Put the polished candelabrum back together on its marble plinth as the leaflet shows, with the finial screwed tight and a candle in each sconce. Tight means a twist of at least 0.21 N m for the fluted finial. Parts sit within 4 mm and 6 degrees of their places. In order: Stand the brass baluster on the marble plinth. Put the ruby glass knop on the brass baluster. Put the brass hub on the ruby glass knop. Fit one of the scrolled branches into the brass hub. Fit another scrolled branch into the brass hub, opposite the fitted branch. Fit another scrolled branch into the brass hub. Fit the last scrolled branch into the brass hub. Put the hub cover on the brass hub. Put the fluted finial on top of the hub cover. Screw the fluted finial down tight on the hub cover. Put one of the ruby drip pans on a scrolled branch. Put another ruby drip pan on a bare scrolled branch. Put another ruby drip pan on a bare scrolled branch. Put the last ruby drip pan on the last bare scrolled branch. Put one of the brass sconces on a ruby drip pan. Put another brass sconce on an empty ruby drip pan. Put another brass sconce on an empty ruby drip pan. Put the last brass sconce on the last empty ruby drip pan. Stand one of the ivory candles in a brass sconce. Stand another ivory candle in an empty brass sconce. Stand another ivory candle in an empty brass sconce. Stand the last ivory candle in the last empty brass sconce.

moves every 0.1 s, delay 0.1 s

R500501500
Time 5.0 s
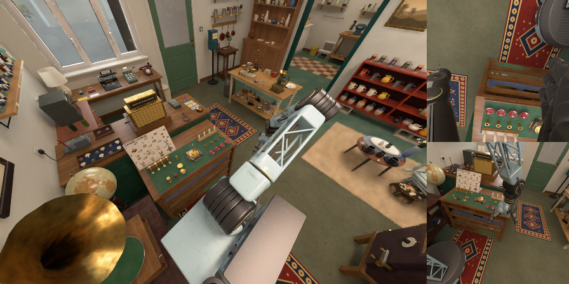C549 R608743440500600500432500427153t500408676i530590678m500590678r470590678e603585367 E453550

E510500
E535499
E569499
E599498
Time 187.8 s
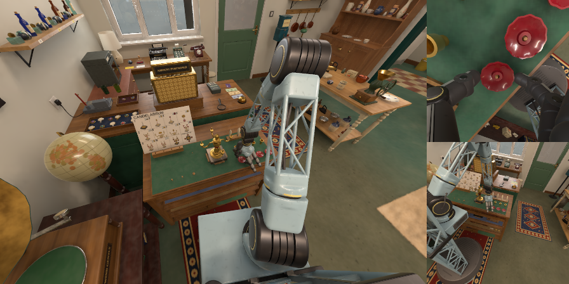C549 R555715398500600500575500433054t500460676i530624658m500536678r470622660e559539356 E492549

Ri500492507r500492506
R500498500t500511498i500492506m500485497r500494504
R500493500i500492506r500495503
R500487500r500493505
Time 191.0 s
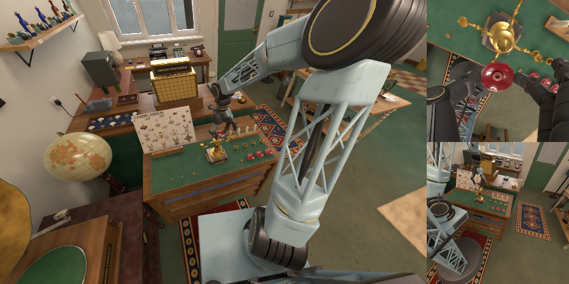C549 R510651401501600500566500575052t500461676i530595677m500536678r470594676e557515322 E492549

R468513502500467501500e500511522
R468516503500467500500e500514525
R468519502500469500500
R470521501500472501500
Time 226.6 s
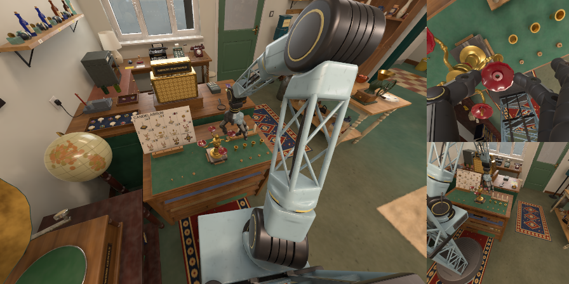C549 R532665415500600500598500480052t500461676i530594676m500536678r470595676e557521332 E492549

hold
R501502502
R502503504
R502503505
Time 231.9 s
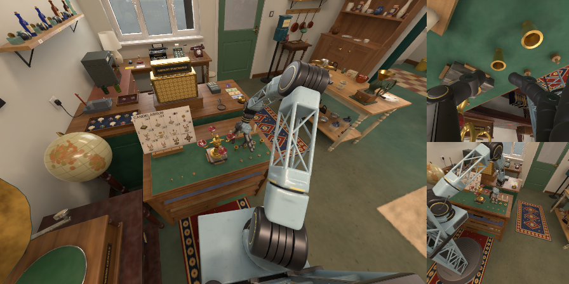C549 R547703424476591465583500444040t500467676i530622660m500530678r470624658e577559368 E492549

R500512498i500503497
R499519498
R499522499t500501500m500498500
R500520500t500502500m500496500
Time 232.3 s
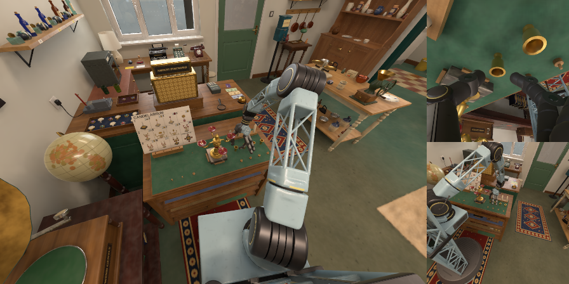C549 R547710424476590465583500444041t500467676i530624657m500531678r470625657e577563371 E492549

R500514500t500507498i500495504m500489497r500497503
R500508499t500501500i500501500m500499500r500500499
Rm500503501r500501499
Rt500498501r500502498
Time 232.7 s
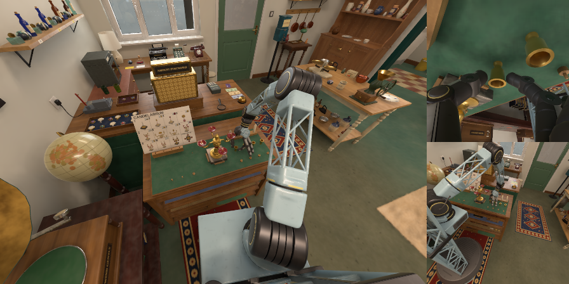C549 R547713424476591465583500444034t500470675i530623658m500527677r470624658e577565372 E492549

Rt500500501m500499501
Rt500504500m500494500
Rt500508500m500495500
Rm500495500
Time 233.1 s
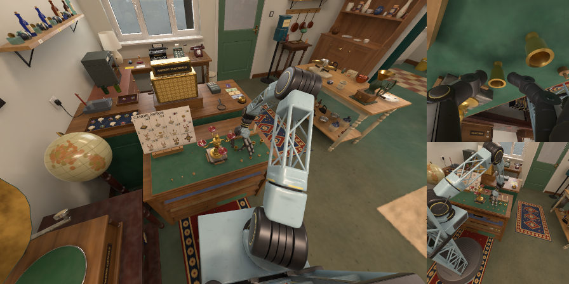C549 R547713424476591465583500444029t500472676i530624657m500524678r470625657e577565372 E492549

Rm500495500
Rt500501500m500495500
Rt500504498i500498502m500492497r500498502
Rt500510496i500493506m500485493r500493506
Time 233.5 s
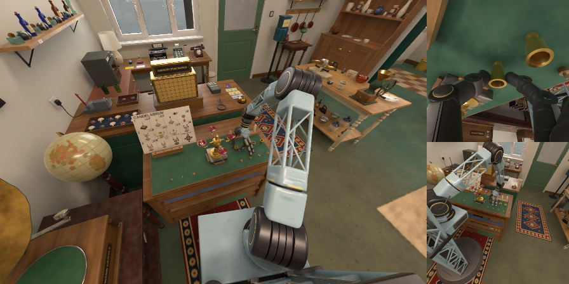C549 R547713424476591465583500444023t500475676i530624657m500521678r470624657e577565372 E492549

R500500500t500515495m500479491r500493506
R500495500t500514495i500492506m500480492r500492506
R500489500i500492506r500492506
R500483500i500492506r500492506e501487491
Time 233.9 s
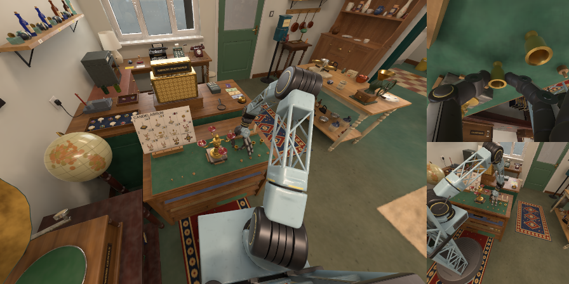C549 R547711424476591465583500444021t500476675i530615665m500520677r470615665e577563371 E492549

R500479500i500492505r500492505e501485490
R500481500i500492505r500492505e500486491
R500487500i500492505r500492505e499489493
R500494501i500492505r500492505e500494496
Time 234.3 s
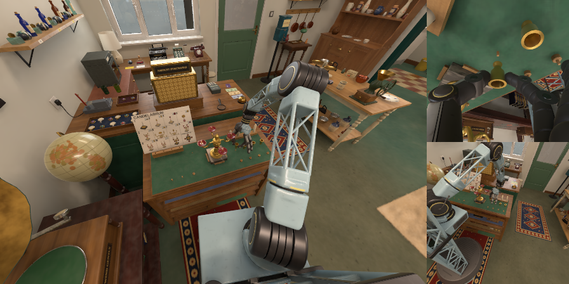C549 R547703424476591465583500444021t500476675i530605671m500520677r470605671e577559368 E492549

Ri500493504r500493504
hold
hold
R500494503500497500500
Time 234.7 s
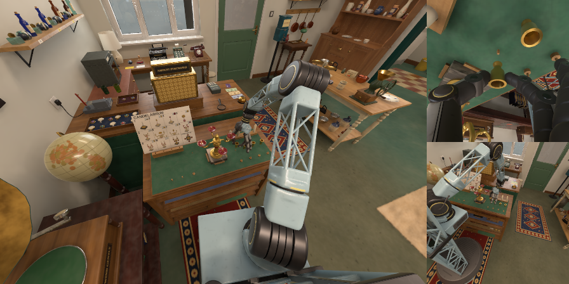C549 R547703424476591465583500444021t500476675i530599675m500520677r470599675e577558368 E492549

R499486507500494500500i500498501r500498500
R497475513500490500500
R496465517500486499500r500498501
R494456521500482499500e487492497
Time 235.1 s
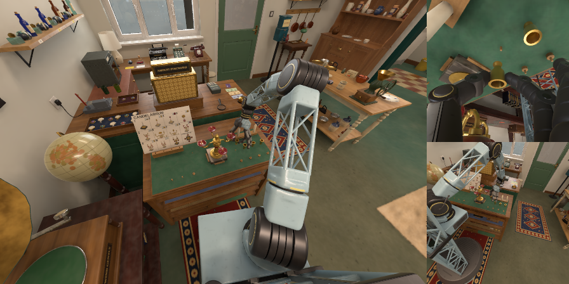C549 R546693429481591462590500456021t500476675i530597676m500520677r470597675e573556367 E492549

R491451522499480500500
R483451520499478500500
R473454515500476500500
R460462507500476499500
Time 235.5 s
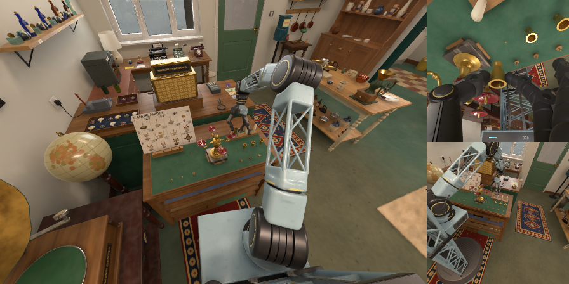C549 R540671437494591459599500486021t500476675i530597676m500520677r470596676e565553367 E492549

R452470500499477499500e470493499
R447480493499480499500e471494499
R445487487499482500500e471494497
R444492485500483500500e470495496
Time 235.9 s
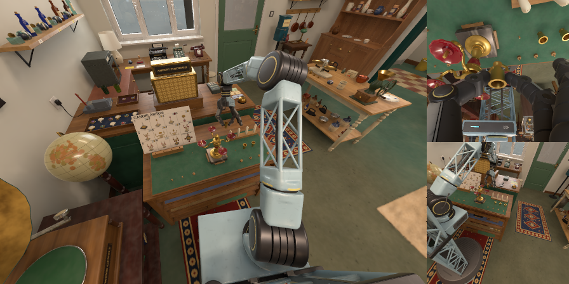C549 R519662435508591458599499517021t500476675i530597676m500520677r470596676e553551366 E492549

R444493484500484500500e470496497
R445494483499484500500e470497497
R445494481500484500500e469497496
R446494478500481500500e469495493
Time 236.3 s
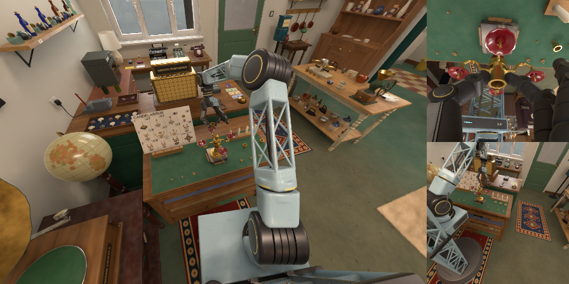C549 R495658428518591462592499540021t500476675i530597676m500520677r470596676e540550365 E492549

R450494473500477500500e471492490
R464495465500472500500e480484484
R481497458500469500500e490476477
R498501458500470500500e499472474
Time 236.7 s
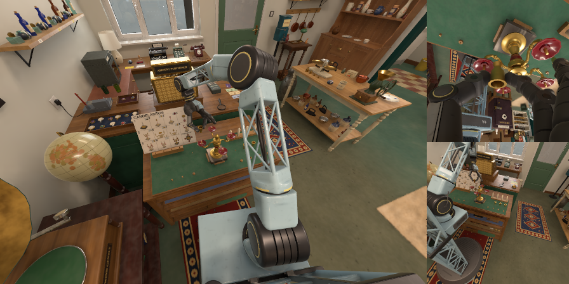C549 R480656414532590472569499573021t500476675i530597676m500520677r470596676e531544359 E492549

R508505463500473500500e505474476
R509510475500482500500e506484485
R505512487500491500500
R501509496
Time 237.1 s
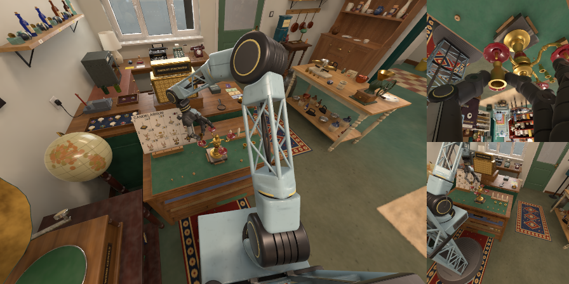C549 R482660403539590482545498589021t500476675i530597676m500520677r470596676e532537353 E492549

R500504499
hold
hold
hold
R500503500
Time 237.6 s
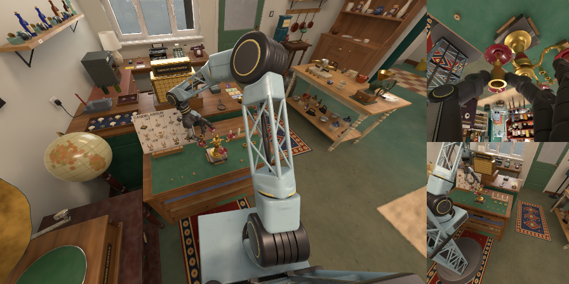C549 R483660402539590482545498589021t500476675i530597676m500520677r470596676e532538353 E492549

R500505501
R500506501
R500506501
R500506500500499500500
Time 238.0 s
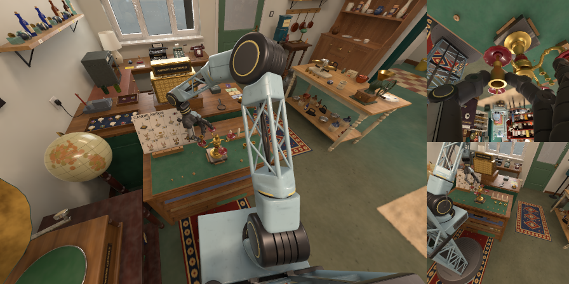C549 R483662403539590482545498589021t500476675i530597676m500520677r470596676e531539354 E492549

R500507500
R500507500
R500506500
R500506500
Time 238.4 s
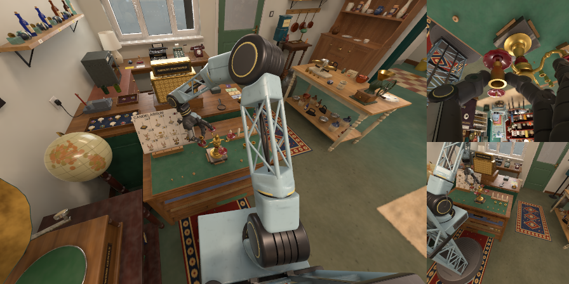C549 R482665403539590482545498590021t500476675i530597676m500520677r470596676e531540355 E492549

R500506500
R500506500
R500505501
R500504501
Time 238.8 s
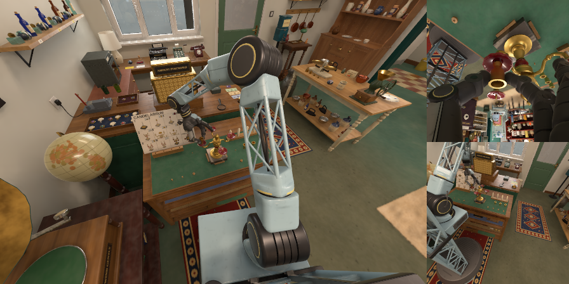C549 R482667403539590482545498590021t500476675i530597676m500520677r470596676e530541356 E492549

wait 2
R500501500t500507498m500490497
Rt500499500m500499500
Rm500501500
R500501500t500499500
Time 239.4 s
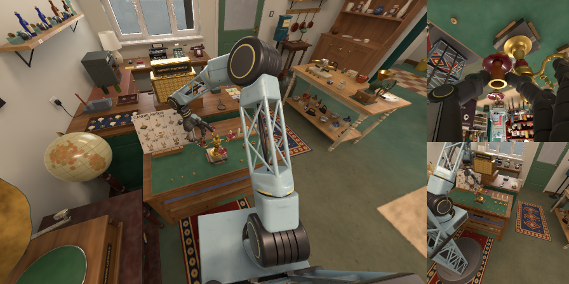C549 R482667403539590482545498590023t500475675i530597676m500521678r470596676e530541356 E492549

hold
Rt500499500m500501500
Rt500495500i500502499m500505500r500502499
Rt500490500i500514492m500510500r500515492
Rt500492500i500520487m500508500r500517490
Rt500496500i500520486r500516490
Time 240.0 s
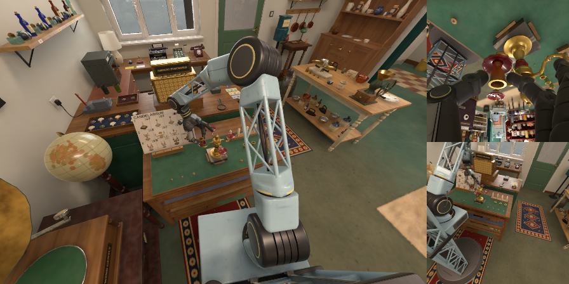C549 R482667403539590482545498590037t500468676i530605672m500529678r470604672e530541356 E492549

R500499500i500514489r500513490
R500491500i500509493r500512491
R503483500500499501500i500505496r500509493
R517479504501490503500i500503498e518482484
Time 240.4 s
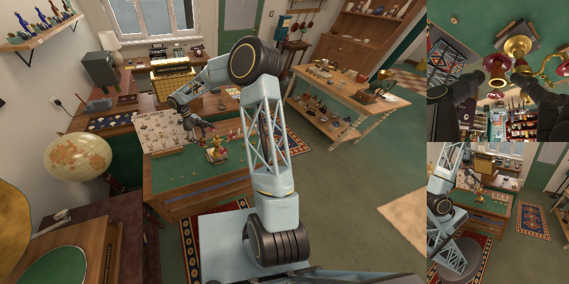C549 R482665403539590482544498590042t500466676i530623658m500532678r470621660e531539354 E492549

R533481509502480504500e530476478
R544489513501473506500r500501499
R549498514501470507500
R551504516501471507500
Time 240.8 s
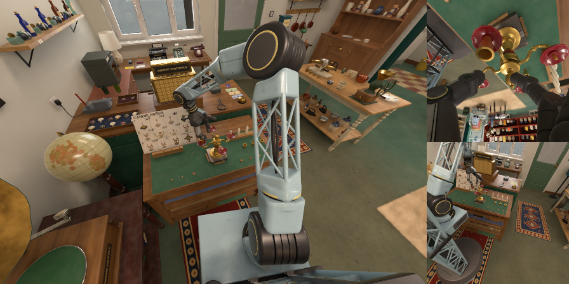C549 R496658408535593495515499599042t500466676i530625657m500532678r470623658e545529345 E492549

R552506516500473507500
R552508516499475506500e531487479
R552510516499476506500
R551510515499478506500
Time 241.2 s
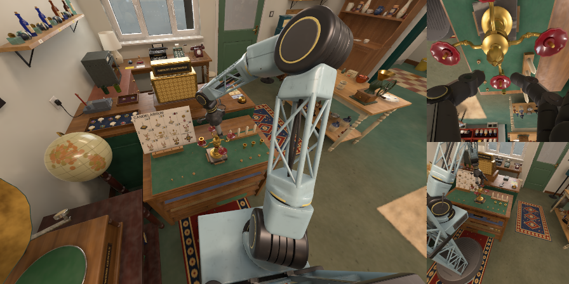C549 R518661415526596507475500597042t500466676i530625657m500532678r470623658e560524337 E492549

R552511517498478505500
R552512518498478504500
R553512518497478504500e547510498
R555512517497478505500e553515499
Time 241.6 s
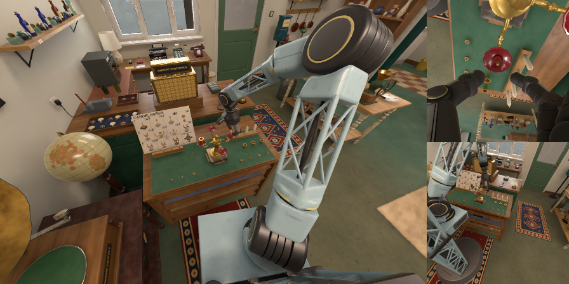C549 R540665422516598511444500583042t500466676i530625657m500532678r470623658e577527336 E492549

R557513519496477505500e554520500
R556514519496476504500e553524501
R555514520496476503500e553529503
R556516519495475503500
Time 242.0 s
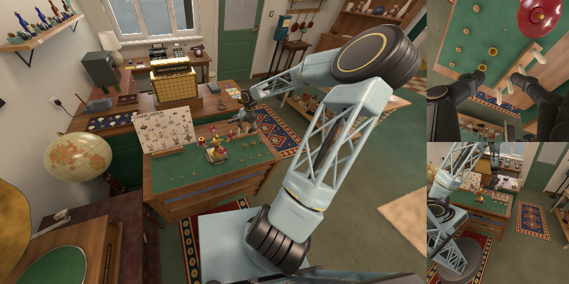C549 R563670430506599508419500559042t500466676i530625657m500532678r470623658e601538338 E492549

R550525517494474503500
R537535513494473502500
R507541503496481501500
R476541492499491500500e499517517
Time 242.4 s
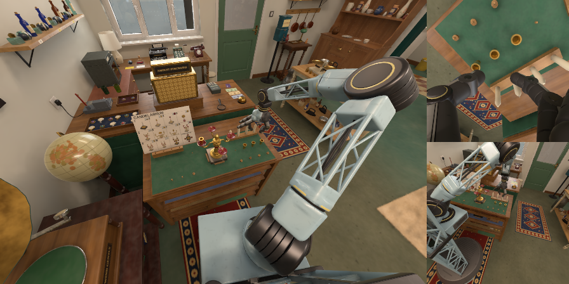C549 R581682436499600500403499525042t500466676i530625657m500532678r470623658e616555344 E492549

R459539486500497499500
R459538486
R471532490
R483524493
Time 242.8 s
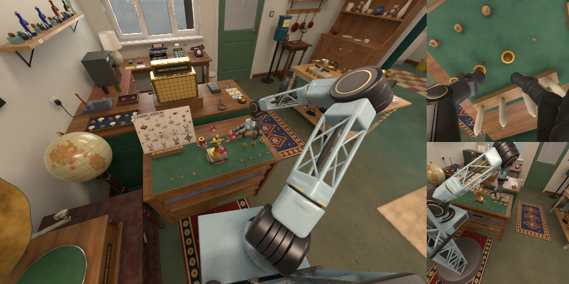C549 R567698431500600499402500520042t500466676i530625657m500532678r470623658e610559352 E492549

R493513497
hold
hold
hold
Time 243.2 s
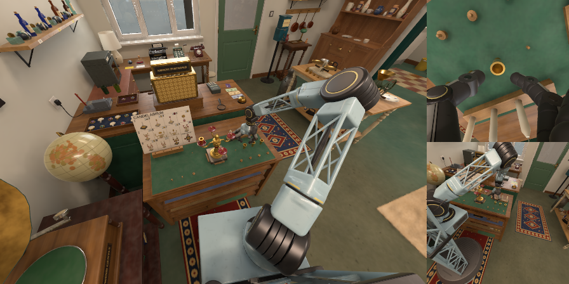C549 R564703430500600499402500520042t500466676i530625657m500532678r470623658e609560354 E492549

R500506499
R500512498e503504501
R500519497e503508504
R500522498501499500500t500501500m500499500e501509506
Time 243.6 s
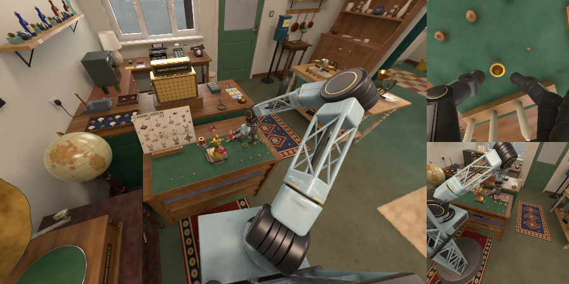C549 R564706429500600500402500521042t500466676i530625657m500532678r470623658e610563355 E492549

R499520499m500498500r500501499
R499515500t500506499i500498502m500491498r500499501
R500508499t500502500i500500499m500498500r500502498
Rt500505499i500499501m500493498r500501499
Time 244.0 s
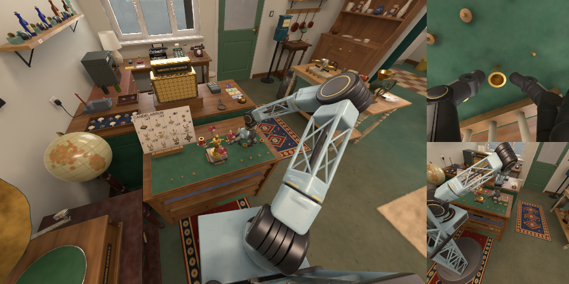C549 R564713429500600500402500520035t500469675i530624658m500527677r470622659e609566358 E492549

Rt500499501i500502498m500503501r500502498
Rt500500501i500503497m500501501
Rt500503501m500498502
Rt500507500
